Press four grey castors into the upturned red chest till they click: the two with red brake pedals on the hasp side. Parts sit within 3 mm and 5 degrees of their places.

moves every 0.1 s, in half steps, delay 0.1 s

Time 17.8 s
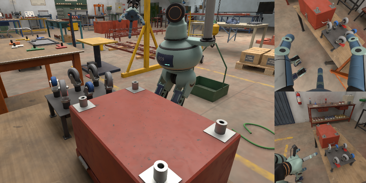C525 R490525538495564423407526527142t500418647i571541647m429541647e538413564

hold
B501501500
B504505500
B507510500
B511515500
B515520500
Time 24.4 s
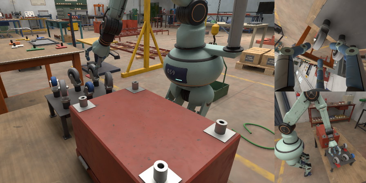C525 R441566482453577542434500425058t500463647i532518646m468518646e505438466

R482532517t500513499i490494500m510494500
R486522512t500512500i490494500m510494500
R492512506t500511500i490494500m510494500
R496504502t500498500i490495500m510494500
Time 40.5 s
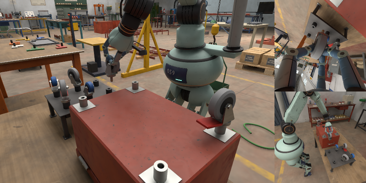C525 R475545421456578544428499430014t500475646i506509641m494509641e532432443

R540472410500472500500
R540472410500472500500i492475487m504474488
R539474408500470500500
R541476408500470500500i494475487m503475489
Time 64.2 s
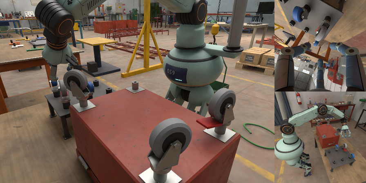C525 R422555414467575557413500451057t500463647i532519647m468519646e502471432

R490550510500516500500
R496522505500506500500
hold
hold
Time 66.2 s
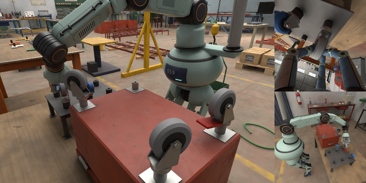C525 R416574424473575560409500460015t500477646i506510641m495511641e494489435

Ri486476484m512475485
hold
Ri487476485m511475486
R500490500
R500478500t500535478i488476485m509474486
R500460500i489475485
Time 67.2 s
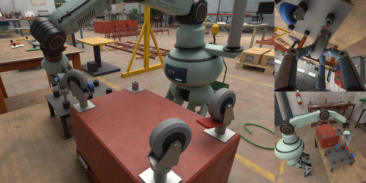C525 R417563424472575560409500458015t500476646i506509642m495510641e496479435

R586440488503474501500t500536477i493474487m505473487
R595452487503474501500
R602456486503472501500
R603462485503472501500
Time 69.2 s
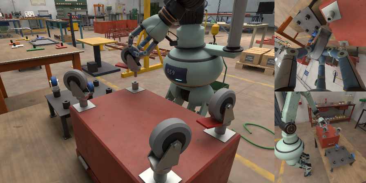C525 R496535411434571523466500406014t500476646i506509642m494509642e548422449

R500500500
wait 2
R502498499
Rt500538474m503474489
R500500500i495475489
R499508503499502503500
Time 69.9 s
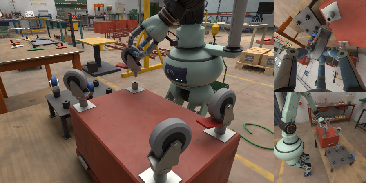C525 R496535411434571523466500406014t500476646i506509642m494509642e548422449

R501514506498504505500
R503516505498504505500
R504514503498504505500
R503510501
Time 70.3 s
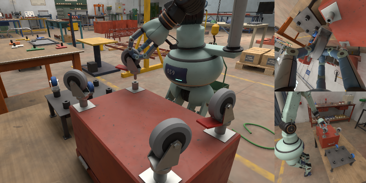C525 R496538412433570524464498407014t500476646i506509642m494509642e548424447

R503508501
R501508502
R500510500
R500512500
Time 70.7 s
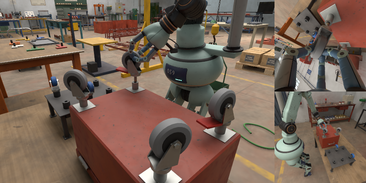C525 R496541412432569524463497407014t500476646i506509642m494509642e548425445

R500512500
hold
R502502499
hold
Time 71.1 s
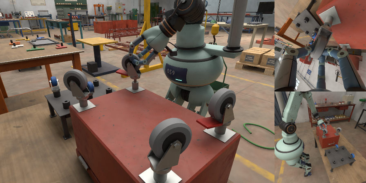C525 R496543412432569525463497407014t500476646i506509642m494509642e547426443

hold
R500506500
R500516500
R500518500
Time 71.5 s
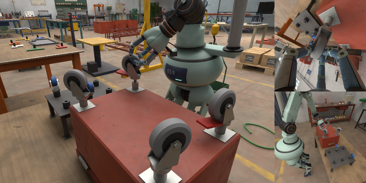C525 R496544412432569524463497407014t500476646i506509642m494509642e547427442

R500516500
R501514502
R500512500
R502514499
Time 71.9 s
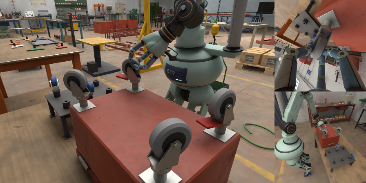C525 R496547412432569524463497407014t500476646i506509642m494509642e546429439

R502516499499500498500
R500516500t500534481i478482478m523481478
hold
hold
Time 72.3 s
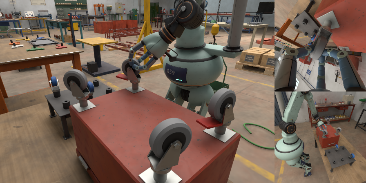C525 R496548412432569524464497407015t500476645i505510641m493510641e546429439

hold
R502516499
R502518499
R501518497
R501518497
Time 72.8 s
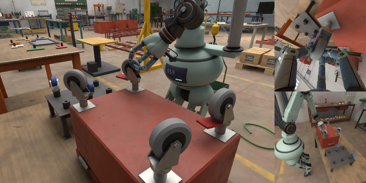C525 R496548412432569525464497407015t500477645i504510640m493511641e546430439

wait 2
R501508497
R501498497
R501496497
R501496497m522480478
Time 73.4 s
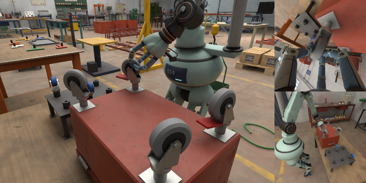C525 R496548412432569525464498407015t500477645i504510641m494511641e546429439

hold
R502496499
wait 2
R501500497t500518493i488489491m512489491
Rt500501500i499500500m501500500
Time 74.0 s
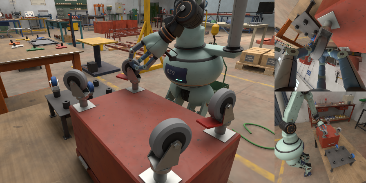C525 R496548412432570525463497407015t500477646i505510641m494511641e546429440

R502502499t500498500i502501500m498501500
Rt500497499i503502500m497502500
Rt500490500i514506502m487505502
R500502500t500484500i520508504m481507504
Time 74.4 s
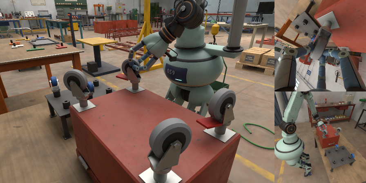C525 R496548412432569524463497407021t500473646i508512642m492513642e546429439

Rt500489501i520506504m480506504
Rt500498500i514503502m486503502
R502496499i508501501m492501501
R512480496
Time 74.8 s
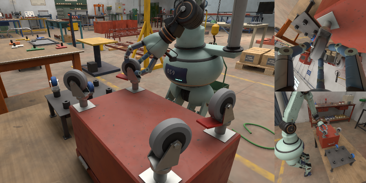C525 R496548412432569524463497407055t500462646i529518646m471518646e546429439

R521460493i502500501
R531442490
R538428486m499500500
R543422486
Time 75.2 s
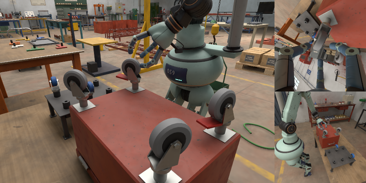C525 R501538410432569524464496407057t500463646i532518647m469518646e550425444

R541422487
R535432488
R528446489
R515472494
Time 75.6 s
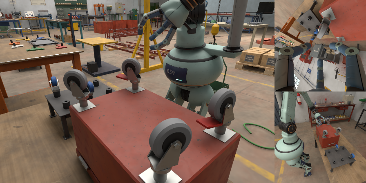C525 R510522407432569524464496407057t500463646i532518647m468518646e555419454

hold
hold
hold
R500500500
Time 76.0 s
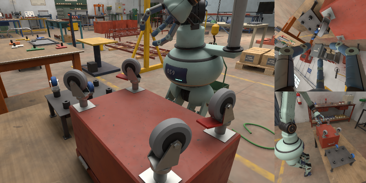C525 R511520407432569524463496407057t500463646i532518647m468518646e556418456

hold
hold
hold
hold
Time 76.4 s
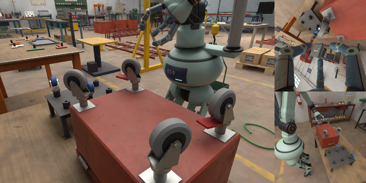C525 R511520407432569524463496407057t500463646i532518647m468518646e556418456

hold
hold
hold
hold
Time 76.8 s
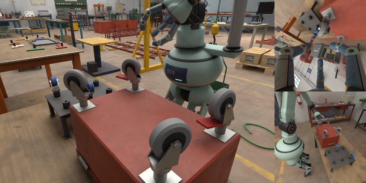C525 R511520407432569524463496407057t500463646i532518647m468518646e556418456

done
